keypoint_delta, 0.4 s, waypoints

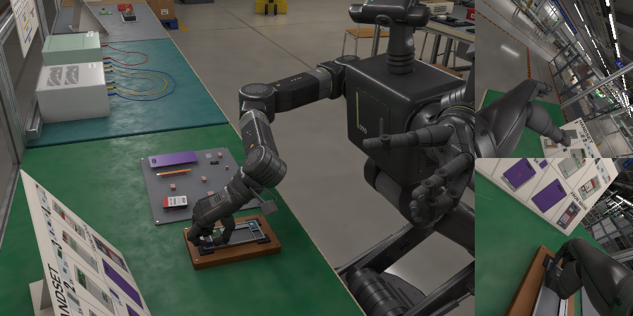R -65 645 772, -13 99 7, -96 -11 -27, 4, tips 18 33 107, 18 59 108, 7 44 67, -10 41 60, -22 40 55. L 199 284 489, -96 15 -24, -26 -11 96, 96, tips 15 12 123, 21 -106 124, 4 -106 125, -13 -107 122, -28 -104 102. Base. Camera 665, 0 48 88, 100 0 0

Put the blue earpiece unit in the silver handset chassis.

R493500504511501492520504494t500502499i501496498m500500500r500500500l500500500 L500500500 B500500500
